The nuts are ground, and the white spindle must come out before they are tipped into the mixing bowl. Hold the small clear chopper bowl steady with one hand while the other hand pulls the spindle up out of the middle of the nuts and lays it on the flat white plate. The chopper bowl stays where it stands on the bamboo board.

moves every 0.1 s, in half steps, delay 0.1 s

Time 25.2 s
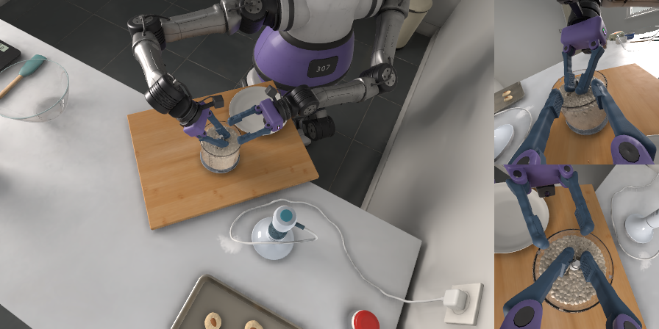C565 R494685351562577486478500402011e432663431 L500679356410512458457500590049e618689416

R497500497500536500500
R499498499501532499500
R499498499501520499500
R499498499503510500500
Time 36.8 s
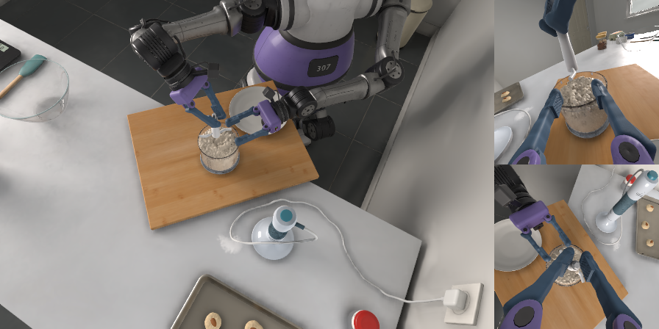C565 R491656348557577472456500410011e436663423 L498679355410513458458500591049e619681414

hold
hold
hold
hold
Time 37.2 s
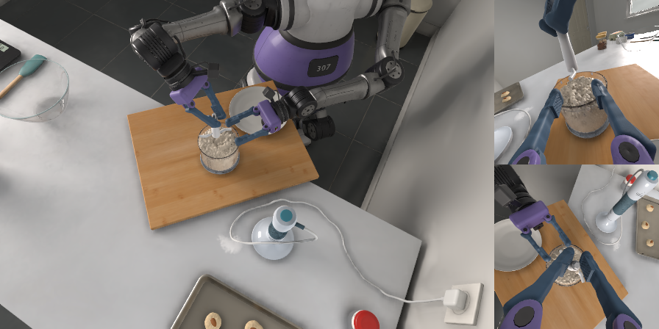C565 R491656348557577472456500410011e436663423 L498679355410513458458500591049e619681414

hold
hold
hold
hold
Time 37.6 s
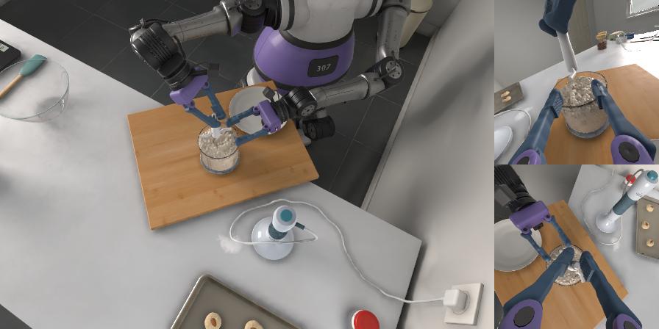C565 R491656348557577472456500410011e436663423 L498679355410513458458500591049e619681414

hold
hold
hold
hold
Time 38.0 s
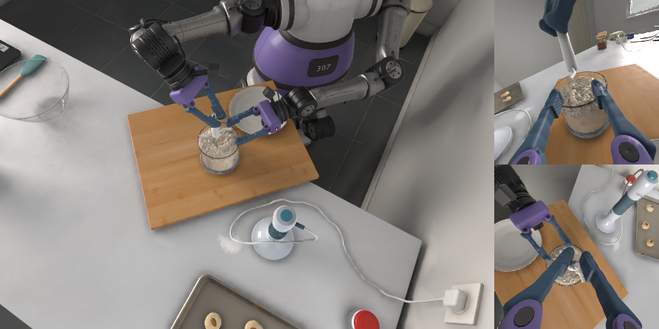C565 R491656348557577472456500410011e436663423 L498679355410513458458500591049e619681414

hold
hold
hold
hold
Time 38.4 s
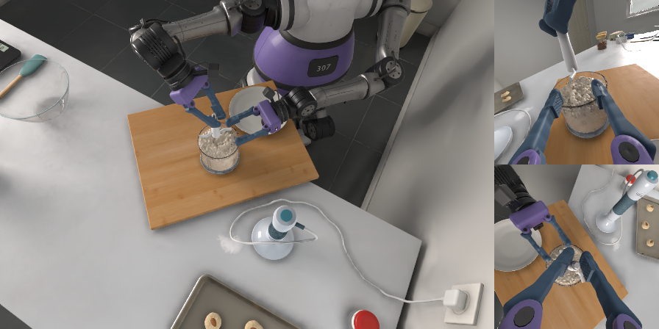C565 R491656348557577472456500410011e436663423 L498679355410513458458500591049e619681414

hold
hold
hold
hold
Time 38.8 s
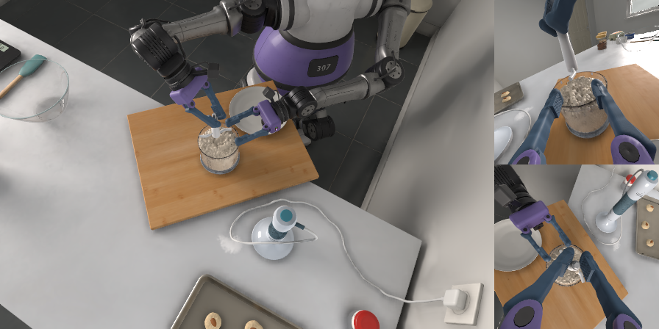C565 R491656348557577472456500410011e436663423 L498679355410513458458500591049e619681414

hold
hold
hold
hold
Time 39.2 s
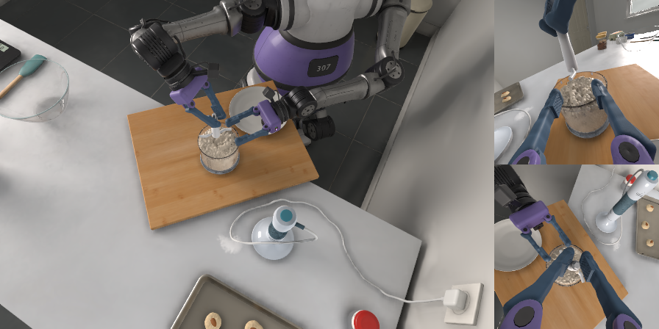C565 R491656348557577472456500410011e436663423 L498679355410513458458500591049e619681414

hold
hold
hold
hold
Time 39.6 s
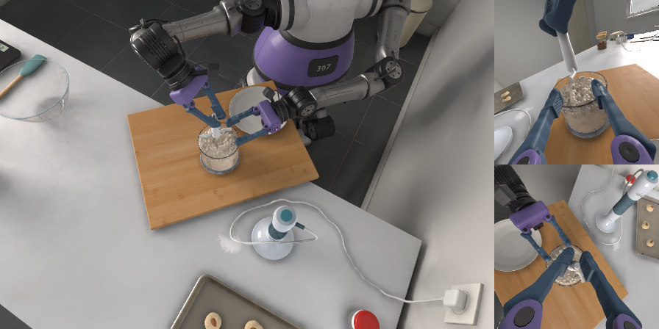C565 R491656348557577472456500410011e436663423 L498679355410513458458500591049e619681414

hold
hold
hold
R492498512500498500500
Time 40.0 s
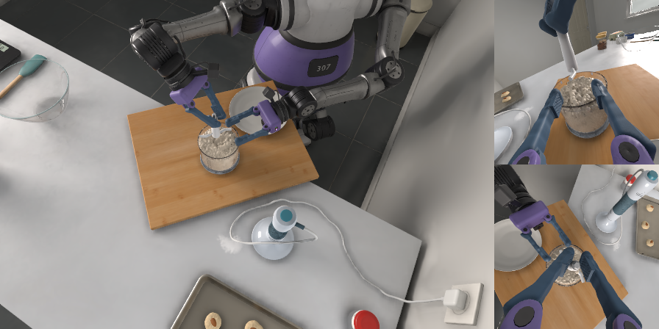C565 R491656348557577472456500410011e436663423 L498679355410513458458500591049e619681414

R486496529500494500500
R477494546500490500500
R473492560500488500500e481490553
R484496574501484499500e479488566
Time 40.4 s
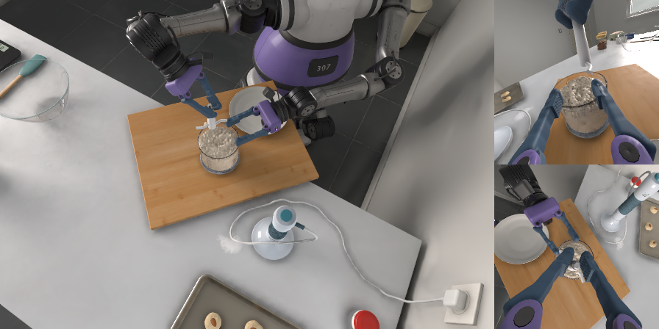C565 R487655356559577474460499408011e433661428 L498679355410513458458500591049e619681414

R502504582501480499500e480488567
R531514575500480497500e488488558
R557526565500482497500e493494542
R573534558501484499500
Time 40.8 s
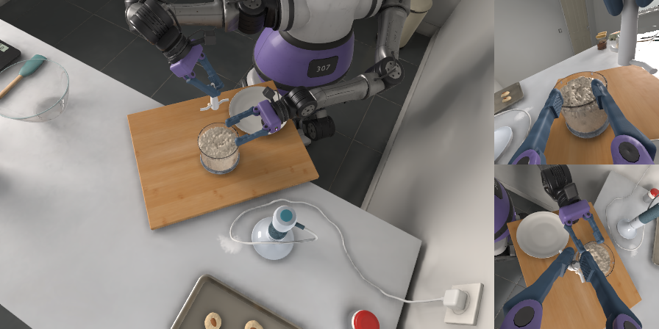C565 R491657373562576482473499404011e429659443 L498679355410513458458500591049e619682414

R579534553500484497500
R579534550502484496500
R579536550502484496500
R575540546499486493500
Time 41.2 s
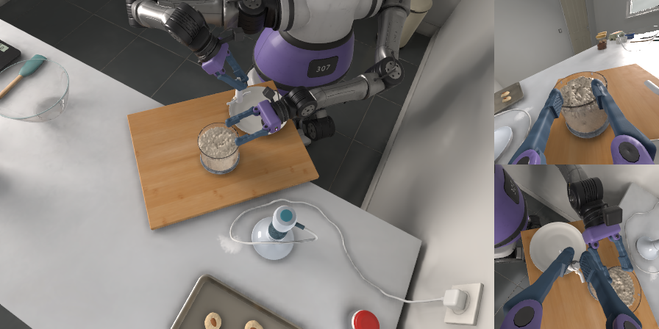C565 R510665387565575491486500401011e428658448 L498679355410513458458500591049e619682414

R569544537499488487500
R556550522499492479500
R541554509497498470500
R530554500497500467500
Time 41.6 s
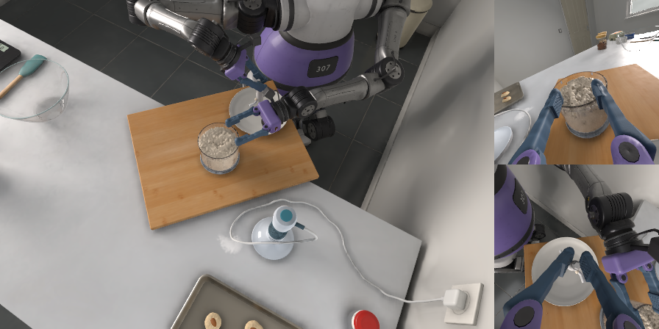C565 R522674393574567494492500400011e428657451 L498679355410513458458500591049e619682414

R524554497497500470500
R516548496498500480500
R506538497499502490500
R496530498
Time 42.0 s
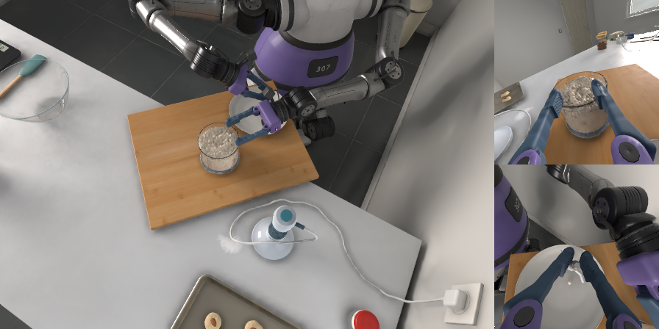C565 R527685393585551493492500400011e428657457 L498679355410513458458500591049e619682414

R490526501
R484520501500498503500
R480514499501498504500
R487512498
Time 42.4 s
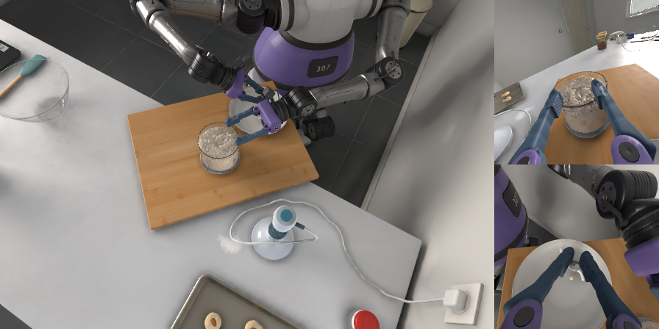C565 R524689393586551493492499400011e428656460 L498679355410513458457500591049e619682414

hold
hold
hold
hold
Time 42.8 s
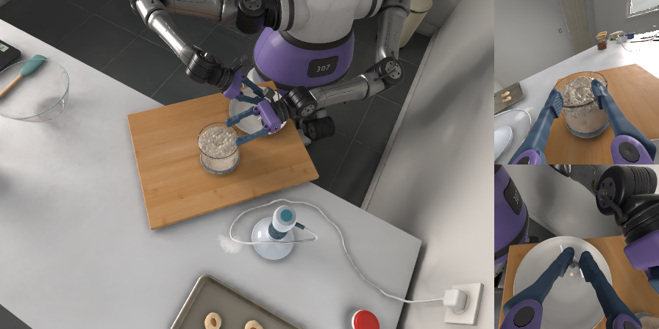C565 R523689393585552493492500400010e428656461 L498679355410513458457500591049e619682414

hold
R503508500501500501500
hold
hold
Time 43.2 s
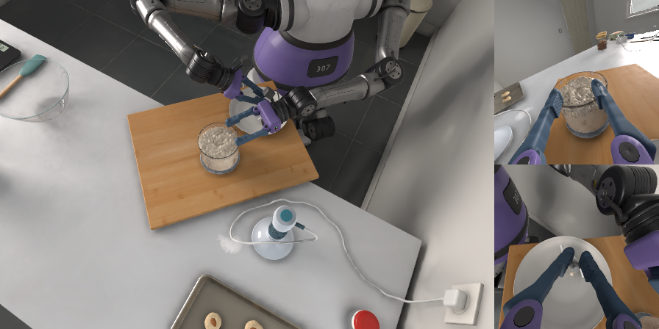C565 R523690393585552493492499400010e428656461 L498679355410513458457500590049e619682414

hold
hold
hold
hold
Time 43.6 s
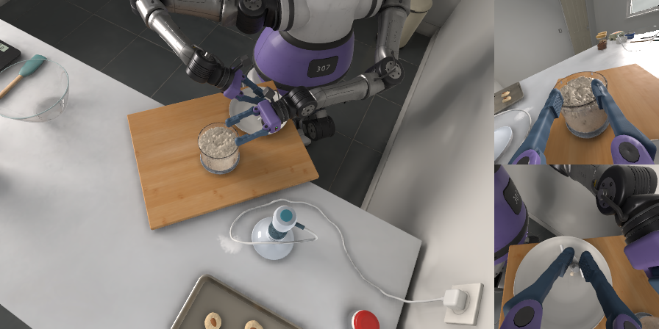C565 R523690393585552493492500400010e428656461 L498679355410513458457500590049e619682414

hold
hold
hold
hold
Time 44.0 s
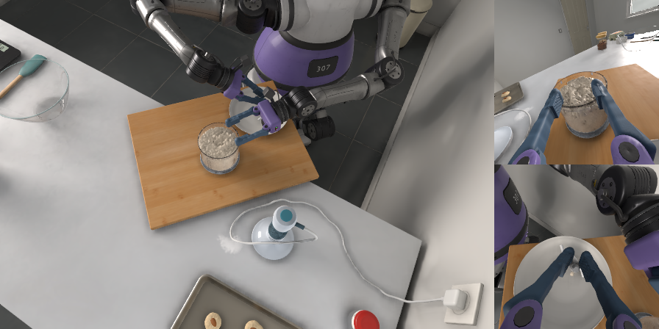C565 R523690393585552493492500400010e428656461 L498679355410513458457500590049e619682414

hold
hold
hold
hold
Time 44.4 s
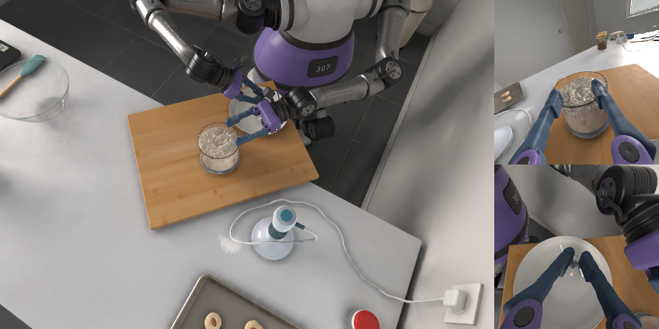C565 R523690393585552493492500400010e428656461 L498679355410513458457500590049e619682414

hold
hold
hold
hold
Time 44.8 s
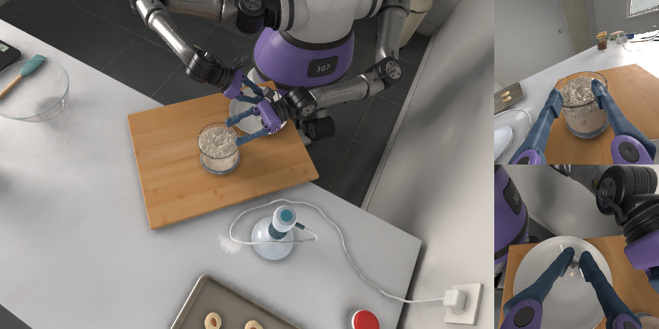C565 R523690393585552493492500400010e428656461 L498679355410513458457500590049e619682414

hold
hold
hold
hold
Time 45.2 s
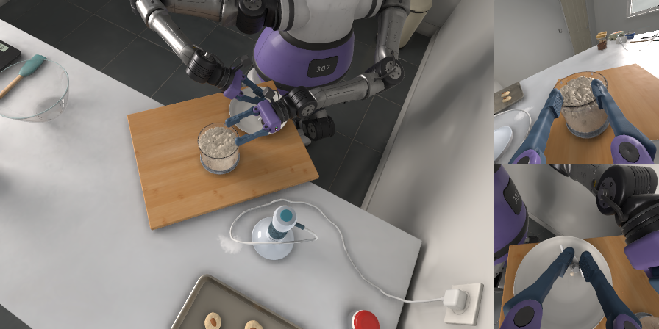C565 R523690393585552493492500400010e428656461 L498679355410513458457500590049e619682414

hold
hold
hold
hold
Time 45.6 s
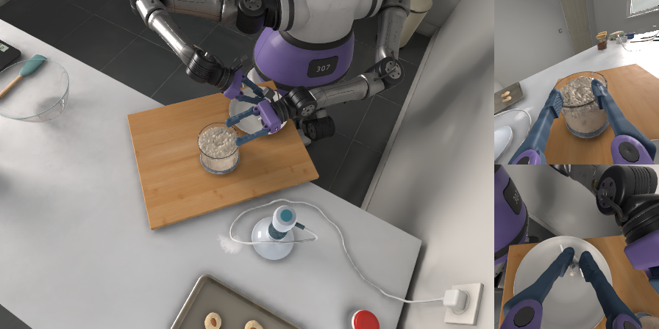C565 R523690393585552493492500400010e428656461 L498679355410513458457500590049e619682414

hold
hold
hold
hold
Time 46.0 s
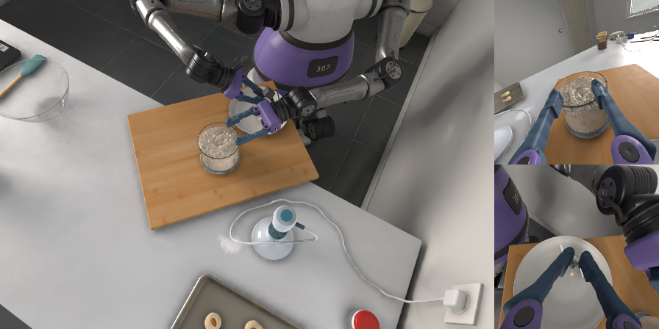C565 R523690393585552493492500400010e428656461 L498679355410513458457500590049e619682414

hold
hold
hold
hold
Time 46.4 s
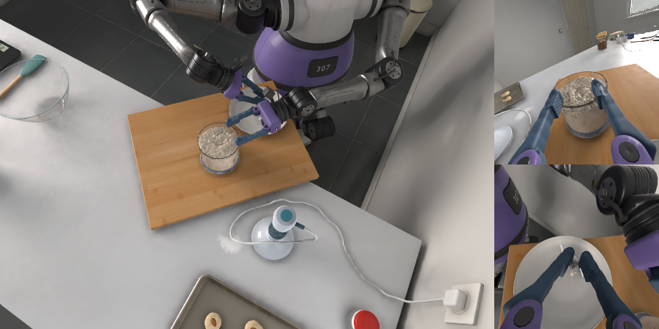C565 R523690393585552493492500400010e428656461 L498679355410513458457500590049e619682414

hold
hold
hold
hold
